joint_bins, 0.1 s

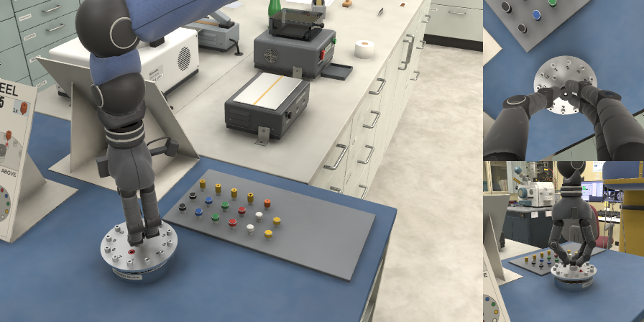R joints 84 5 -102 64 -76 -1 15, 878 85 81, 0 1 -100, -70 72 0, 9, tips 0 -16 176, 15 12 176, -15 19 178. Torso joints 872. Base. Camera 490 667 659, 27 -79 -55, -95 -32 0

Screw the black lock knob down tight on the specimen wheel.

126 128 132 127 126 125 160 0 128 128 128 128 128 128 128 128 128 129 128 128 128
